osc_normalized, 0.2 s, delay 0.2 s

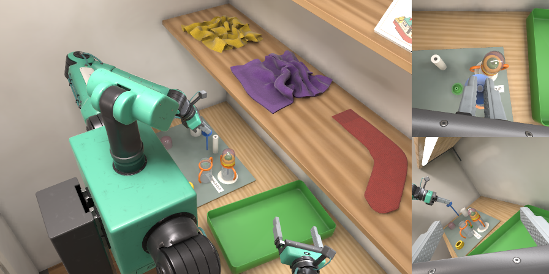R 431 -205 380, 49 87 -11, 80 -49 -35, 110. L 465 371 284, 56 -13 -82, -23 -97 -1, 11. Base. Camera -87 -629 1339, 35 63 -69, 87 -49 -1

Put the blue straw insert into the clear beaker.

[0.000, 0.000, 0.000, 0.000, 0.000, 0.000, -1.00, -0.015, -0.018, -0.063, 0.000, 0.000, 0.000, 0.85, 0.000, 0.000, 0.000]
